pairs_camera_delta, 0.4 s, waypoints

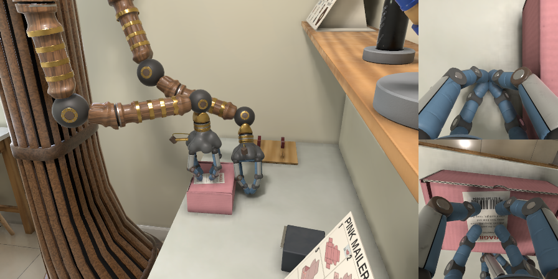R -12 127 1266, 7 91 40, 73 -32 61, 40, tips 0 -30 179, 29 0 178, 0 30 178, -30 0 178. L 157 192 1294, 7 99 -9, -83 0 -55, 4, tips 0 12 178, 11 0 178, 0 -12 178, -12 0 178. Base. Camera 1490, -2 -92 -40

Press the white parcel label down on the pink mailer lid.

R: position x=-1 y=+10 z=+5 rotation rx=+0.2 ry=+0.3 rz=-0.3 grip=-4 thumb thumb_x=+0 thumb_y=+3 thumb_z=-2 index index_x=-4 index_y=+0 index_z=-3 middle middle_x=+0 middle_y=-5 middle_z=-2 ring ring_x=+5 ring_y=+0 ring_z=-2 | L: position x=-1 y=+0 z=-1 rotation rx=+0.1 ry=+0.0 rz=+0.0 grip=+2 thumb thumb_x=+0 thumb_y=+1 thumb_z=+1 index index_x=+2 index_y=+0 index_z=+1 middle middle_x=+0 middle_y=-1 middle_z=+1 ring ring_x=-2 ring_y=+0 ring_z=+1
